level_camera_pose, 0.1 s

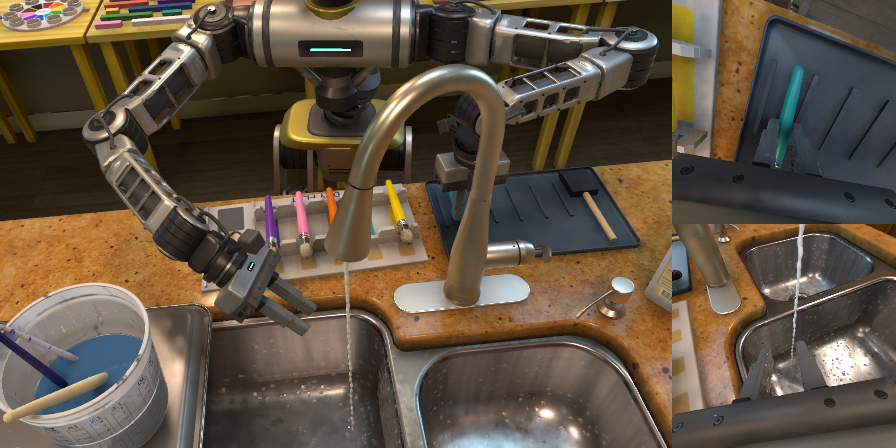R -74 663 474, 77 59 -26, -21 -16 -97, 30. L 201 690 713, -1 100 0, 98 1 18, 15. Base. Camera 1626, -3 71 71, 100 4 0
R481666368577559474479484403030 L550672428499600500598501518015 B500500500

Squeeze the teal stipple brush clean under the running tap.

R481666368577559474479484404030 L550672428499600500598501518000
